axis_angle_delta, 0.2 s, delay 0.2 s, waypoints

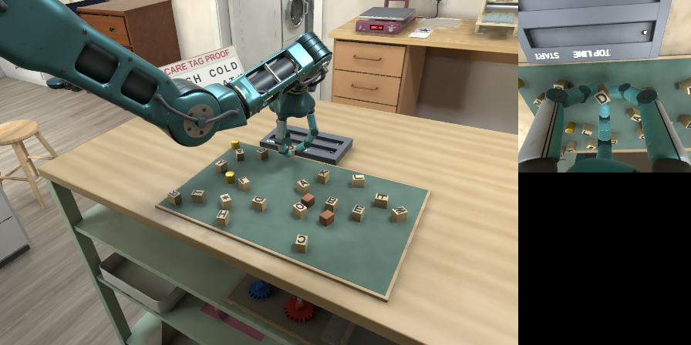R 582 -130 60, 0 0 -100, -55 -83 0, 22, tips 0 -21 152, 14 8 150, -18 11 152. Base. Camera -90 -481 494, 69 46 -55, 52 -85 -6

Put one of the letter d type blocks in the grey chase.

position: 6.8 4.7 3.2; rotation: -0.05 0.12 -0.99 14.0; gripper: 0.9; thumb: 0.0 0.3 -0.1; index: 0.1 0.0 0.0; middle: 0.4 -0.2 -0.2
base: 0.0 0.0 0.0
